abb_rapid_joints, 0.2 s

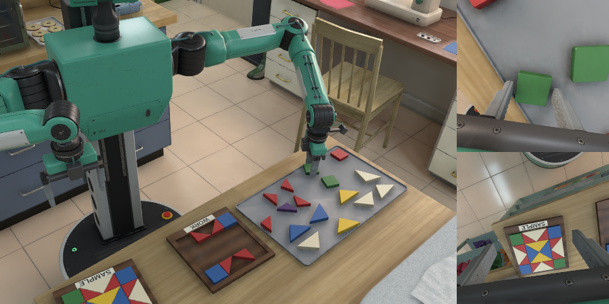R joints 105 56 -86 126 -74 98 -109, 443 -233 1042, 0 0 -100, 0 100 0, 110. L joints 79 91 -98 112 83 -73 -93, 416 538 804, -1 0 -100, 90 -43 -1, 56. Torso joints 573. Base. Camera 1350 -375 1853, -67 41 -62, 50 86 4
T_ROB_R: MoveAbsJ [104.7,56.4,-86.5,125.5,-74.1,97.9,-109.5], vmax, fine, tool0;
T_ROB_R: g_MoveTo 110.0;
T_ROB_L: MoveAbsJ [79.3,91.0,-98.2,112.0,82.7,-72.9,-93.2], vmax, fine, tool0;
T_ROB_L: g_MoveTo 55.8;
Set_torso [572.8];
Set_base [0.0,0.0,0.0];

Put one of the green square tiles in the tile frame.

T_ROB_L: MoveAbsJ [79.2,91.0,-98.2,112.0,82.7,-72.8,-93.2], vmax, fine, tool0;
